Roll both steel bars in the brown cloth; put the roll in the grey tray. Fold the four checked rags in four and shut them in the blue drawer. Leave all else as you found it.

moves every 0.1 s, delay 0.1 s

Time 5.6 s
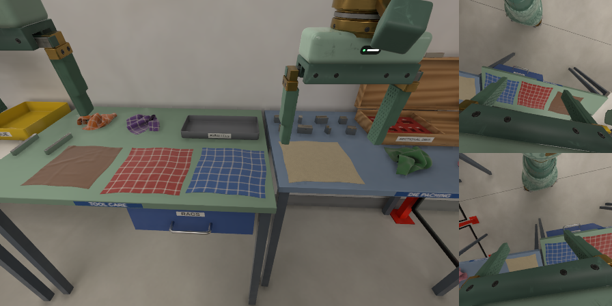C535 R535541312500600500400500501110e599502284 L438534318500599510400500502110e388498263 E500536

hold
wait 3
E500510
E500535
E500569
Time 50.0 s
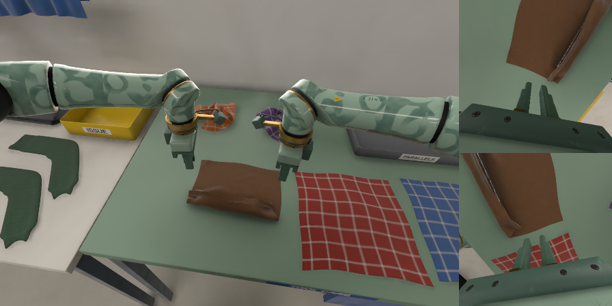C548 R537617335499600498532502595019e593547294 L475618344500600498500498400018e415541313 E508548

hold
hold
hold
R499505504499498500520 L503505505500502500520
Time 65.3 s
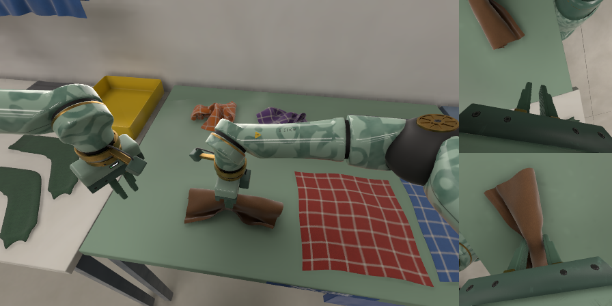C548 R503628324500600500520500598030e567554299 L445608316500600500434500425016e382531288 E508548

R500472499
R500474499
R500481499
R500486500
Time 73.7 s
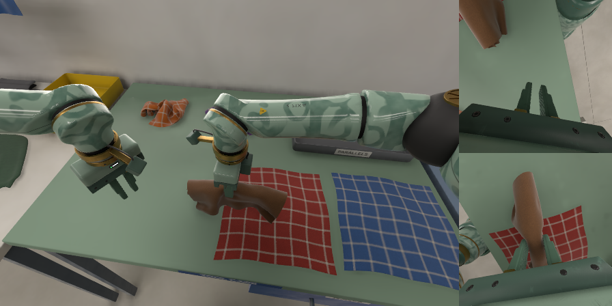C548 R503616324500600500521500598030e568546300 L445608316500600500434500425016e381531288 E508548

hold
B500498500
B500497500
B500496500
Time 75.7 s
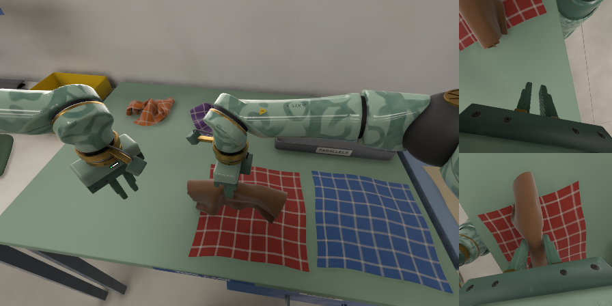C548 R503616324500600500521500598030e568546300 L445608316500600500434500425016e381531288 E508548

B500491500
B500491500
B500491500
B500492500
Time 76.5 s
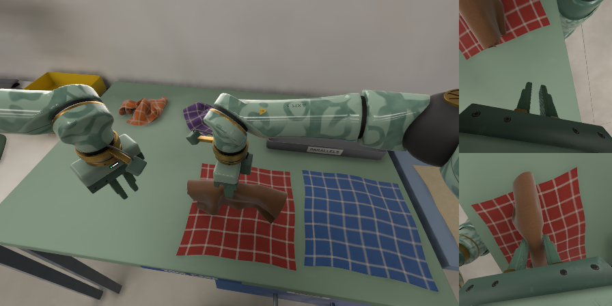C548 R503616324500600500521500598030e568546300 L445608316500600500434500425016e381531288 E508548

B500497500
B501497500
hold
hold
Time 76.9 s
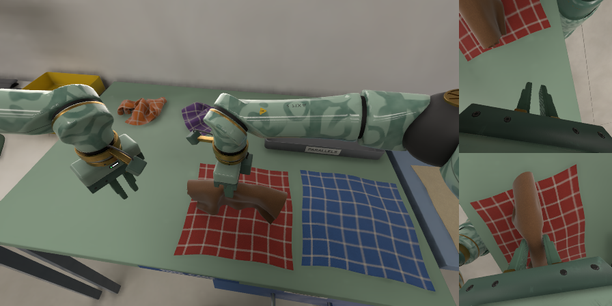C548 R503616324500600500521500598030e569546300 L445608316500600500434500425016e382531288 E508548

B500499500
hold
B500498500
B500496500
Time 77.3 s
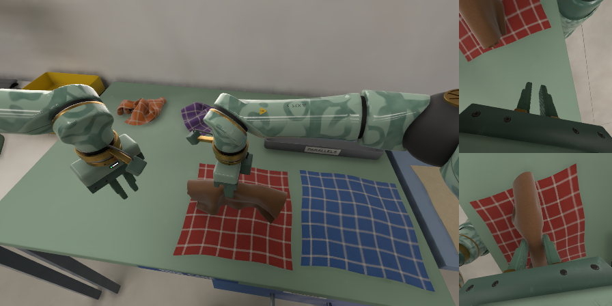C548 R503616324500600500521500598030e569546300 L445608316500600500434500425016e382531288 E508548

B500495500
B500494500
B500493500
B500493500
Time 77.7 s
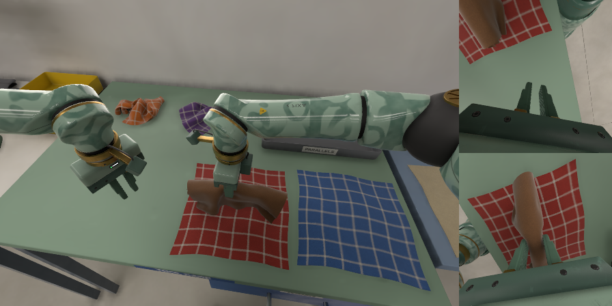C548 R503616324500600500521500598030e568546300 L445608316500600500434500425016e381531288 E508548

B500492500
B500491500
B500490500
B500490500
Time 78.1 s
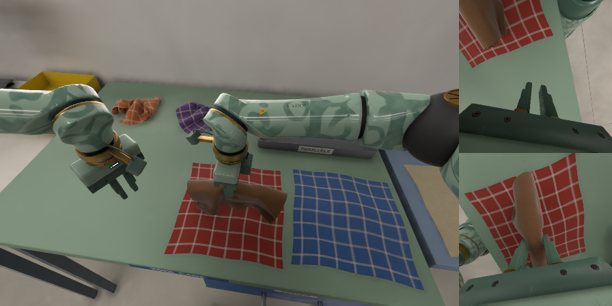C548 R503616324500600500521500598030e568545300 L445608316500600500434500425016e381531288 E508548

B501490500
B501490500
B500489500
B500489500
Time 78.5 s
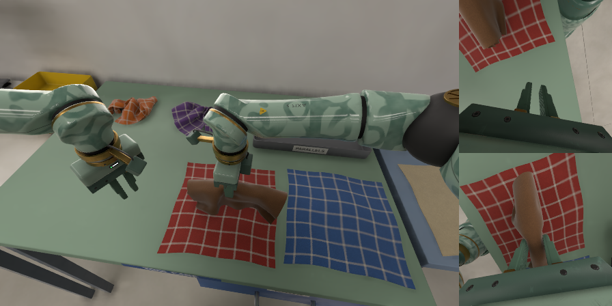C548 R503616324500600500521500598030e568545300 L445609316500600500434500425016e381531288 E508548

B500489500
B500489500
B501489501
B501490500
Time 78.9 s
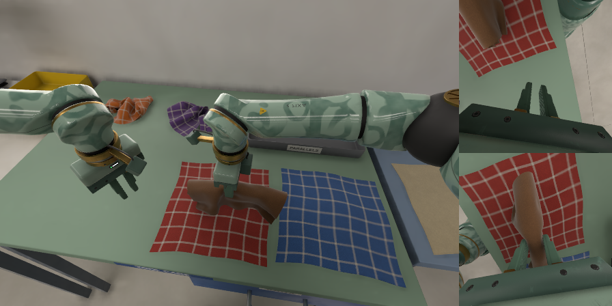C548 R503616324500600500521500598030e568545300 L445608316500600500434500425016e381531288 E508548

B500490500
B500491500
B500492500
B500492500
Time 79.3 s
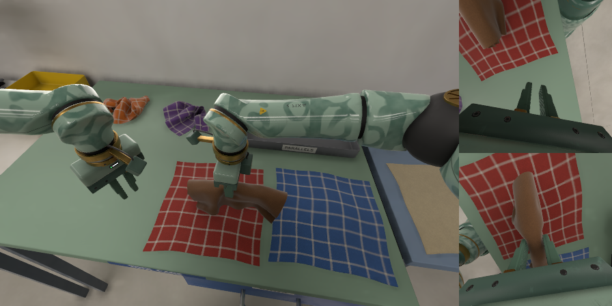C548 R503616324500600500521500598030e568546300 L445608316500600500434500425016e381531288 E508548

B500492500
B500494500
B500495500
B501496500
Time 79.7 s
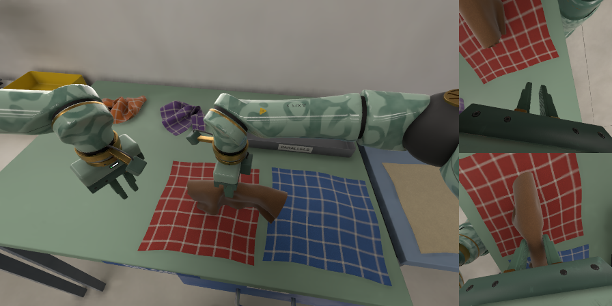C548 R503616324500600500521500598030e568546300 L445608316500600500434500425016e381531288 E508548

B501496500
hold
hold
B500497500
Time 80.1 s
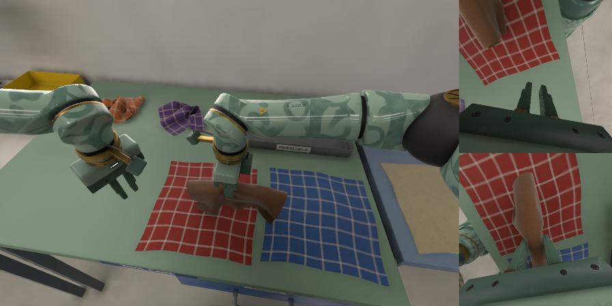C548 R503616324500600500521500598030e568546300 L445608316500600500434500425016e381531288 E508548

B500491500
B500486500
B500489500
hold
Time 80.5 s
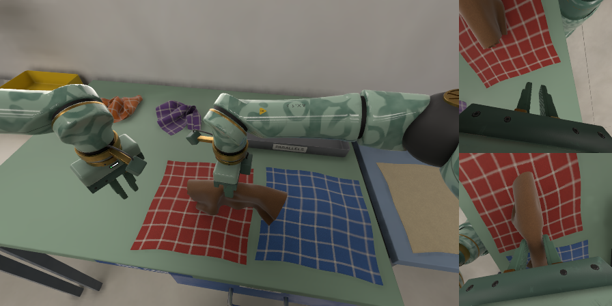C548 R503616324500600500521500598030e567545300 L445608316500600500434500425016e380531288 E508548

hold
hold
hold
hold
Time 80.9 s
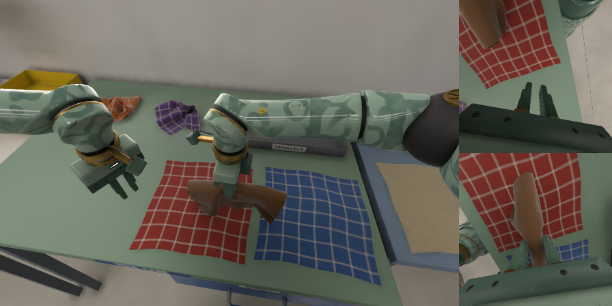C548 R503616324500600500521500598030e569546300 L445609316501600500434500425016e382531288 E508548

hold
hold
hold
hold
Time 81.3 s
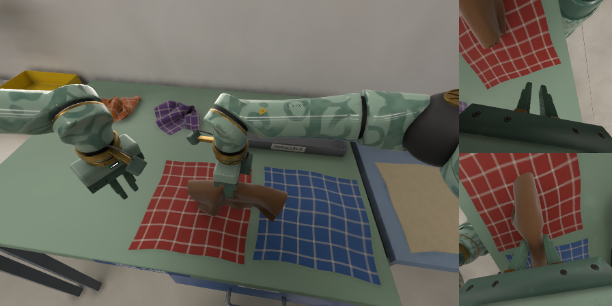C548 R503616324500600500521500598030e569545300 L445609316501600500434500425016e382531288 E508548

hold
E495500
E477500
E456500
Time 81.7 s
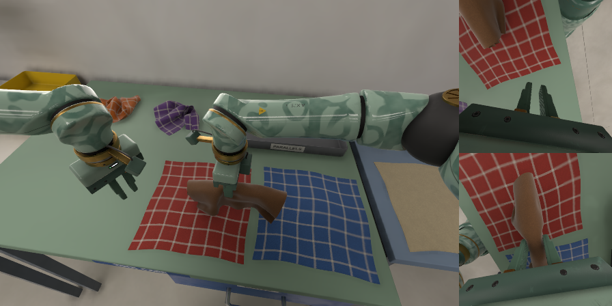C548 R502616324500600500520500598030e568545301 L444608316500600500434500424016e381531287 E507548

E446500
E456500
hold
hold
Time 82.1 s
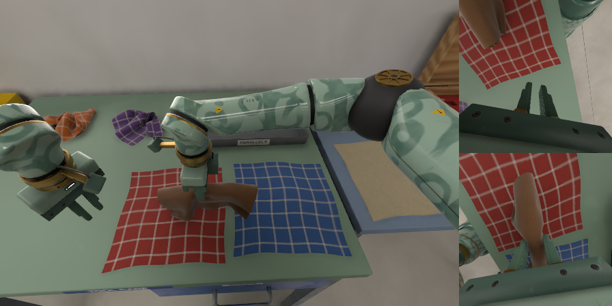C548 R484616322500600500501500600030e553545312 L429608303500600500450500413016e372531262 E496548

hold
hold
hold
hold
hold
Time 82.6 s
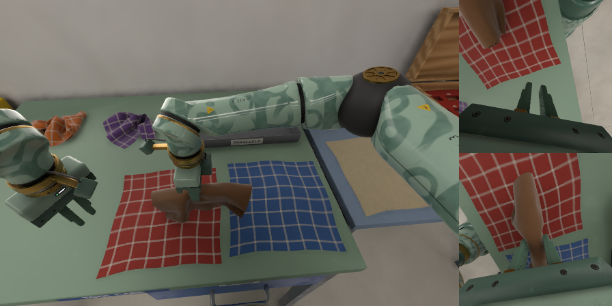C548 R482616322500600500498500600030e551545314 L427608301500600500452500412016e372531259 E495548

hold
R505496506502500500500 L499499501500498500500
R510495515504499500500 L497499503500495500500
R515494524505499500500 L495499506500493500500
R518494529506499500500 L494498507500491500500
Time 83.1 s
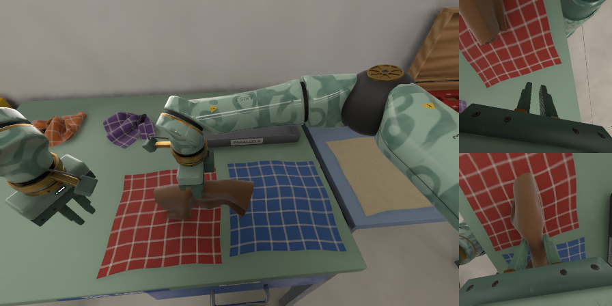C548 R484616325500600503498497600030e553545314 L426608302501600500455500411016e372531259 E495548

R520494531507499500500 L493498508500490500500
R521494531508499500500 L493498508500490500500
R520493531508499501500 L493499508500491500500
R520493531507499501500 L493499508501490500500
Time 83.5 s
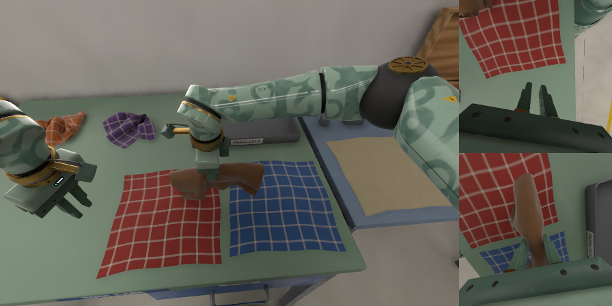C548 R492614338500599513496487599030e559542314 L423608305501600500468500405016e372531259 E495548

R520493531507499500500 L493498508501490500500
R520493531508499500500 L493498507500490500500
R520493531508499500500 L493499507500491500500
R520493531508499500500 L493499508500491501500
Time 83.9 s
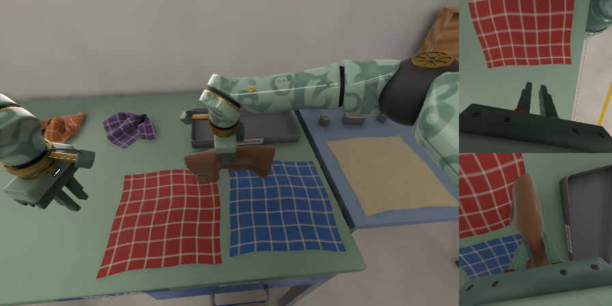C548 R500613352498597523495477597030e566541314 L420608309501600500483500402016e371531259 E495548

R520492531507499500500 L493498508500490501500
R520492530507499500500 L493498508500490500500
R520492531508499501500 L493498507501491500500
R519493530508498501500 L493498507501491500500
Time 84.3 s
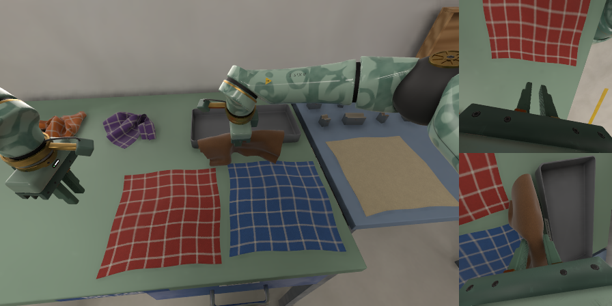C548 R509611365498594533494467594030e571541314 L417607313500600500497500400016e372532260 E495548

R515494523506499500500 L495499506500492500500
R510495515504500500500 L497499504500495500500
R505496507 L498499501500498500500
hold
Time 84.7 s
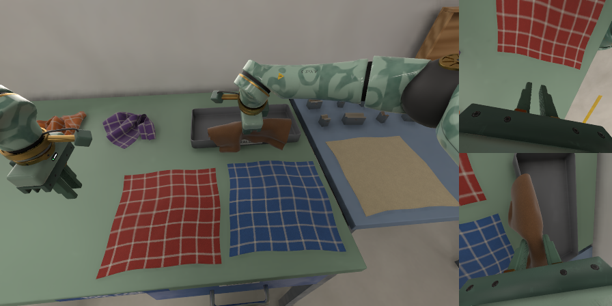C548 R515610376497591541493459591030e574541313 L415607316500600500508500400016e372532260 E495548

R500496499501499500500
hold
R500496499501500500500
R500497498
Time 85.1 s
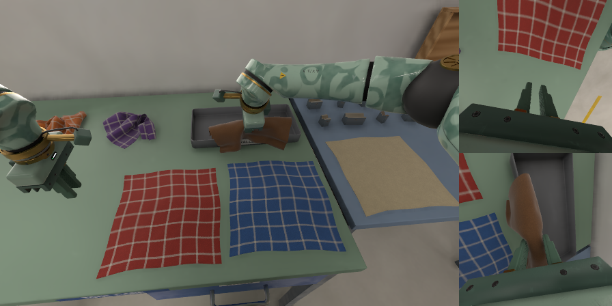C548 R516610377496591542492458590030e574541314 L415607316500600500508500400016e372532260 E495548

hold
hold
hold
R500496498
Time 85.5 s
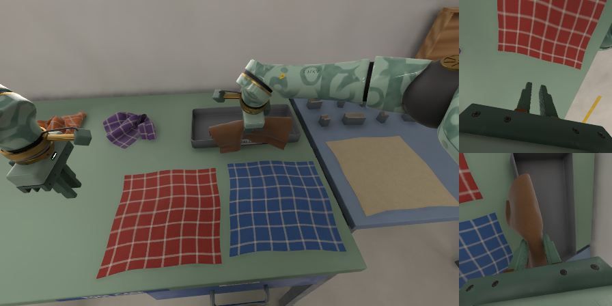C548 R516610377496591542492458590030e574541314 L415607316500600500508500400016e372532260 E495548

R500495498 L500499498
hold
hold
L501499499
hold
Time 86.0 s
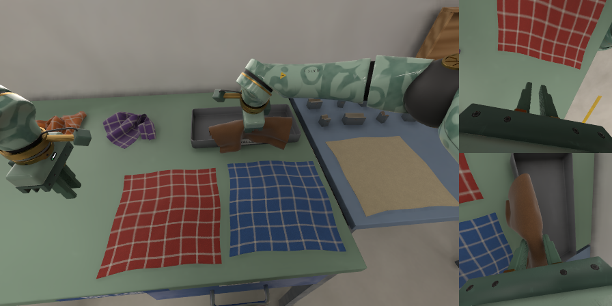C548 R516609376496591542492458590030e574541313 L415607316500600500508500400016e372532260 E495548

hold
R500496499
Re503503501 L500498499e499501499
Re504504502 Le499504499
Re504504502 Le498508498
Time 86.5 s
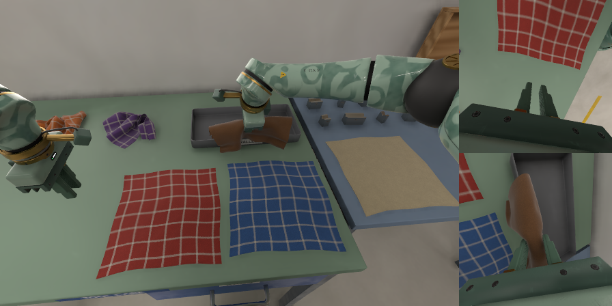C548 R516608376496591542492458590030e575541314 L415606315500600500508500400016e372531260 E495548

R500494499e504503502 Le498509498
R500495498e505504503 L500499498e498510498
Re505506504 Le497513498
Re505507504 Le497514498
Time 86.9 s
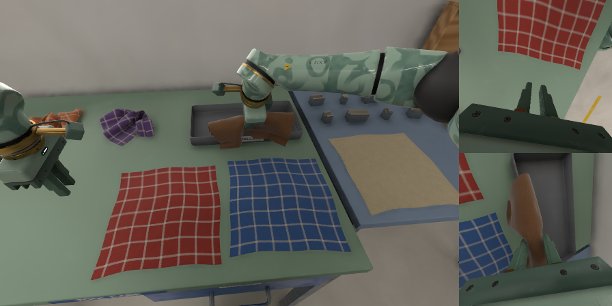C548 R516603374496591542492458590030e576538313 L415600314500600500508500400016e371529258 E495548

Re505506504 Le498514499
Re505507504 Le498515499
Re505508504 Le497516500
Re504507504 Le498516500
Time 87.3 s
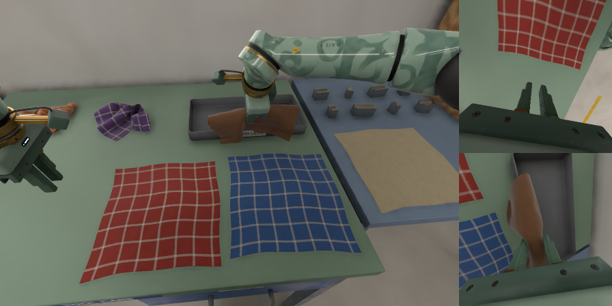C548 R516593371496591542492458590030e579532311 L415591310500600500508500400016e370526253 E495548

Re504507504 Le498516500
R500497499e503508504 L501500498e498515501
Re503507503 Le498514501
R500497499e502505503 Le499512501
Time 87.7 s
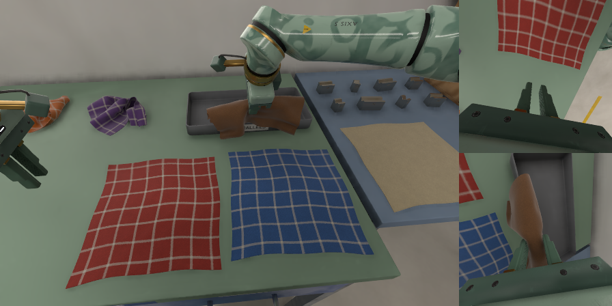C548 R517584367496591542492458590030e581527309 L416582306500600500508500400016e370524249 E495548

Re502505503 Le499510501
hold
R500496500e501502501 L500500499e500505501
Le500505502
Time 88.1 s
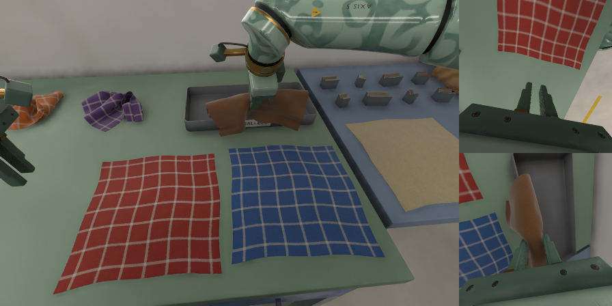C548 R517578364496591542492458590030e582523307 L416576303500600500508500400016e370522247 E495548

hold
hold
hold
hold
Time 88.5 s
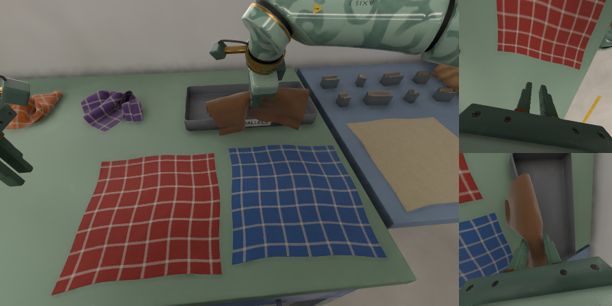C548 R517578364496591542492458590030e582523307 L416575303500600500508500400016e370523247 E495548

hold
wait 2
R500497506502500500500
R499498515503500500500
R498499524503500501500
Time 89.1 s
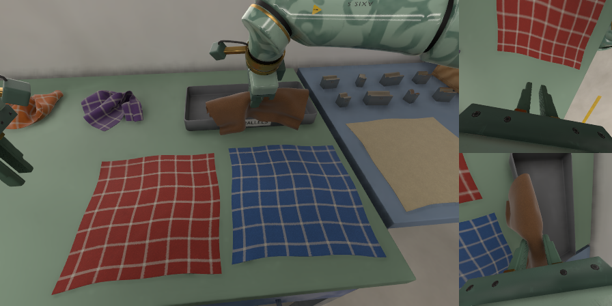C548 R517578365496590543492457590030e581523308 L416575303500600500508500400016e369523247 E495548

R497499529504500501500
R496498531505500500500
R496499531505500500500
R497501530505500500500
